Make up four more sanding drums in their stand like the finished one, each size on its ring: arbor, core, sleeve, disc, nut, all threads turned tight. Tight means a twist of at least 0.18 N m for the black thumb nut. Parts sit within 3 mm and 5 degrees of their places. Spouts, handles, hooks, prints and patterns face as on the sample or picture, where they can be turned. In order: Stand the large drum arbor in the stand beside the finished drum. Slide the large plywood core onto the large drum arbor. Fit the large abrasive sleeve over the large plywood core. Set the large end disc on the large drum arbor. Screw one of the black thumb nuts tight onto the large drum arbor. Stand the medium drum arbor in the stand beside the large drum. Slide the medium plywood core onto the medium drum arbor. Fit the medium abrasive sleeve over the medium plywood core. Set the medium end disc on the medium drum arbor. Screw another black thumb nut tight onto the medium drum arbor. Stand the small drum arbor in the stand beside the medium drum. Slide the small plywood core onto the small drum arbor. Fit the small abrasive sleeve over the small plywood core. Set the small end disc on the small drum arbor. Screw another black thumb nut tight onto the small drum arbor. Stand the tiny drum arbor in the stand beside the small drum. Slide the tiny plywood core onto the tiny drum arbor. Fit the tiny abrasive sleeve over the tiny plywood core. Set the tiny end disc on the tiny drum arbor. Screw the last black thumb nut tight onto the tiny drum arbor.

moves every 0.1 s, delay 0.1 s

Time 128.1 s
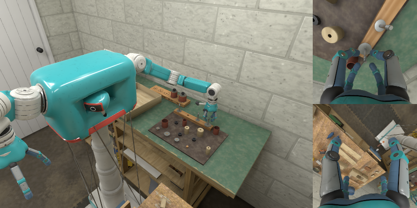C535 R407611325495600493568509573126t500427623i572500623m500572623r428500623e335573326 L584702494500600501446500584036t500525623i525500623m500476623r475500623e521645531

L498510499
L499505499
hold
L498501499
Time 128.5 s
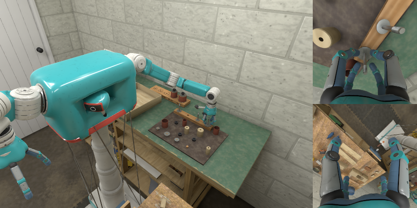C535 R407611325495600493568509573126t500427623i572500623m500572623r428500623e335573326 L584708494500600501445500584036t500525623i525500623m500476623r475500623e520647530

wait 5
L498499500
hold
hold
L498500499
hold
Lt500495500i496500500m500504500r504500500
Lt500494500i495500500m500505500r505500500
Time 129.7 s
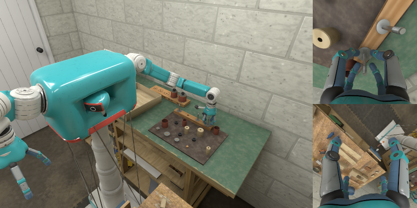C535 R407611325495600493568509573126t500427623i572500623m500572623r428500623e335573326 L584708494500600501445500584036t500525623i525500623m500476623r475500623e520647530

Lt500494500i495500500m500505500r505500500
Lt500494500i495500500m500505500r505500500
Lt500494500i495500500m500505500r505500500
Lt500494500i495500500m500505500r505500500
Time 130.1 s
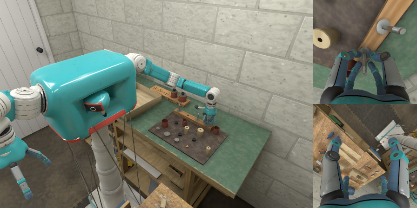C535 R407611325495600493568509573126t500427623i572500623m500572623r428500623e335573326 L584709494500600501445500584022t500517624i519500623m500481623r481500623e520647530

Lt500494500i494500500m500505500r505500500
Lt500494500i494500500m500505500r505500500
Lt500494500i494500500m500506500r505500500
Lt500494500i494500500m500506500r506500500
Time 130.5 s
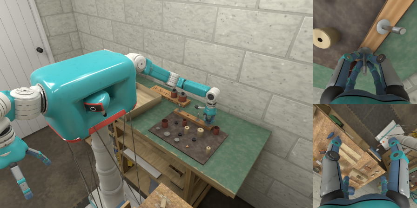C535 R407611325495600493568509573126t500427623i572500623m500572623r428500623e335573326 L584709494500600501445500584010t500510624i513500624m500487623r486500623e520647530

Lt500494500i494500500m500506500r506500500
Lt500499499i494500499m500501499r506500499
Lt500498498i494500499m500503498r503500499
Lt500493496i494500496m500509495r507500496
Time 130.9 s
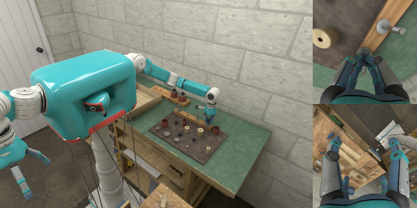C535 R407611325495600493568509573126t500427623i572500623m500572623r428500623e335573326 L584708494500600501445500584005t500507625i508500624m500489625r490500624e520647530

Lt500490496i490500494m500513494r511500494
Lt500491496m500513494
L498498499
L498488499m500512494r510500494
L498475499
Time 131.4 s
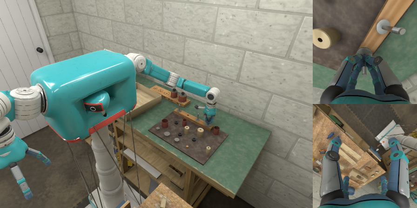C535 R407611325495600493568509573126t500427623i572500623m500572623r428500623e335573326 L584708494500600501446500584003t500505624i507500623m500489624r491500624e520647530

L496462501500498500500
L492454503500496500500
L485454509500494500500
L477458516500493500500
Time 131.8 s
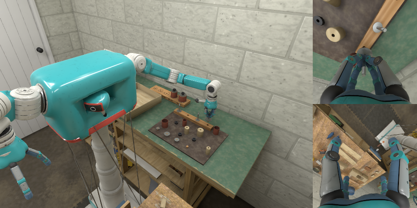C535 R407611325495600493568509573126t500427623i572500623m500572623r428500623e335573326 L583696495500600501444500583003t500505624i507500623m500489624r491500623e521642534

L470467524500491500500e482482534
L464478529500490501500e475480538
L462489532500490501500
L462497534500489501500
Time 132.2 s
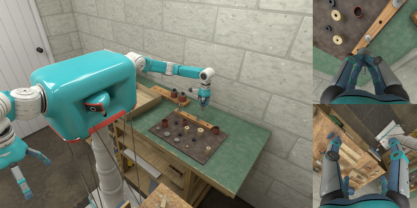C535 R407611325495600493568509573126t500427623i572500623m500572623r428500623e335573326 L571679506500600501433500574003t500505624i507500623m500489624r491500623e514634548

L463503536500489501500
L465505537500489500500
L466506539500487500500
L467506539500487500500
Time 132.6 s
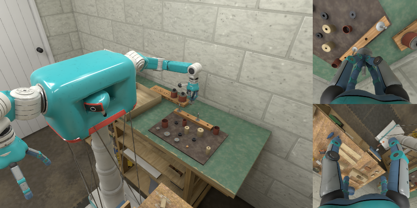C535 R407611325495600493568509573126t500427623i572500623m500572623r428500623e335573325 L557678520500600500423500563003t500505624i507500623m500489624r491500623e495633561

L469506540500487500500
L470506541500487501500i492499495m499513493r510499495
L472506542500487501500i492499495m499513493r510499495
L474507544500487500500i492499495m499513493r510499495e467503502
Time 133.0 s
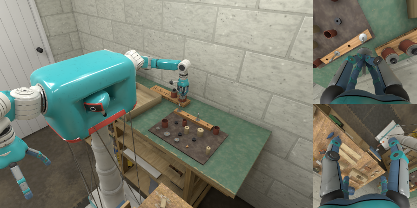C535 R407611325495600493568509573126t500427623i572500623m500572623r428500623e335573325 L542681541500600500410500544003t500505624i507500623m500489624r491500623e474633568

L475507545500487500500i492499495m499513493r510499494e471507498
L476506544500488500500i492499496m499513494r510499495e478504498
L478506545501488500500i492499496m499513494r510499495e484500499
L480506546501488500500i492499496m499513494r510499495
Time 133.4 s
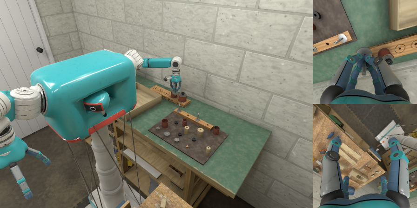C535 R407611325495600493568509573126t500427623i572500623m500572623r428500623e335573326 L532683559500600500404500528003t500505624i507500623m500489624r491500623e457634568

L482508547500489500500i492498496m499513493r510498495
L483510547500490500500i491498496m499513493r510498495
L485514545501490500500i491498495m499513492r510498494
L487518543501491500500i490500494m499513493r509498495
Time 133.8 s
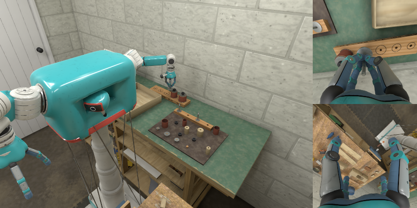C535 R407611325495600493568509573126t500427623i572500623m500572623r428500623e335573326 L523687582500600500400500509003t500506624i508500624m500490624r491500623e450632568

L491523533500492500500m499513493r510498495
L494525522500493500500m499513493r510498495
L496521511501496500500m499513493r510498494
L498515503i492500495m499513493r510498494
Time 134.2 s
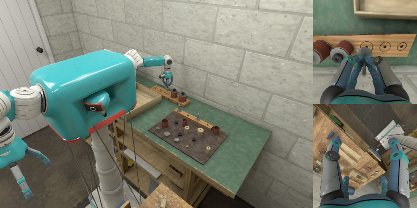C535 R407611325495600493568509573126t500427623i572500623m500572623r428500623e335573326 L519697598499600499400499496003t500506624i507500623m500490624r491500624e451634567

L498509499m499513493r510498494
L499505498m499513493r510498495
L499502498500499500500m499513493r510498495
L499501497i492500496m499513493r510498495
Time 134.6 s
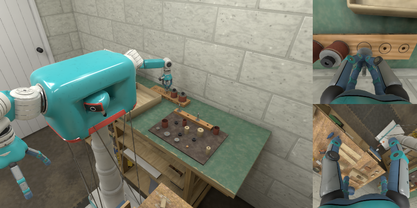C535 R407611325495600493568509573126t500427623i572500623m500572623r428500623e335573326 L519702600499600500400499495003t500506624i507500623m500490624r491500623e451636566

Lm499513493r510498494
Lm499513493r510498494
Lm499513493r510498495
Lm499513493r510498495
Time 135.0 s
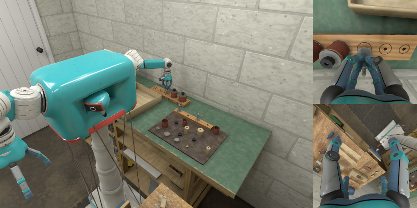C535 R407611325495600493568509573126t500427623i572500623m500572623r428500623e335573326 L519702599499600500400499494003t500506624i507500623m500490624r491500623e451636566

Lm499513493r510498495
Lm499513493r510498494
Lm499513493r510498494
Li491500495m499513493r510498495
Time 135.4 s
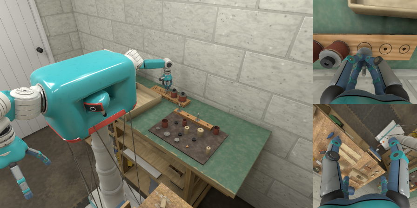C535 R407611325495600493568509573126t500427623i572500623m500572623r428500623e335573326 L519702599499600500400499494003t500506624i507500623m500490624r491500623e451636566

Lm499513493r510498495
Lm499513493r510498495
L499500498m499513493r510497494
Lm499513493r510497494
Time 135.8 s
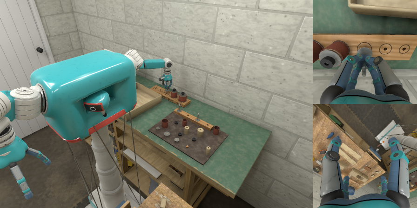C535 R407611325495600493568509573126t500427623i572500623m500572623r428500623e335573326 L519702599499600500400499494003t500506624i507500623m500490624r491500623e451636566

Lm499513493r510497494
L499500498m499513493r510497495
Lt500493496m499513493r510497495
Lm499513493r510497495
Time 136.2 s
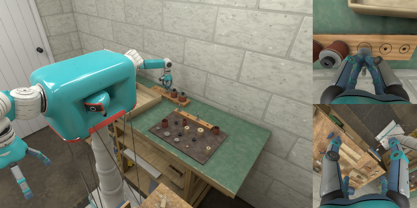C535 R407611325495600493568509573126t500427623i572500623m500572623r428500623e335573326 L519702599499600500400499494003t500506624i507500623m500490624r491500623e452636566

L499501497m499513493r510497495
L498502497m499513493r510497494
L498503497m499513493r510497494
L498503497m499513493r510497494
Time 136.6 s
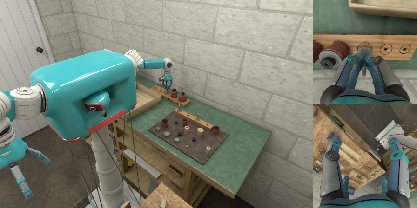C535 R407611325495600493568509573126t500427623i572500623m500572623r428500623e335573326 L519702599499600500400499494003t500506624i507500623m500490624r491500623e452637566

L499503498m499513493r510497495
L499503498m499513493r510497495
L499504498m499513493r510497495
L498504498m499513493r510497495
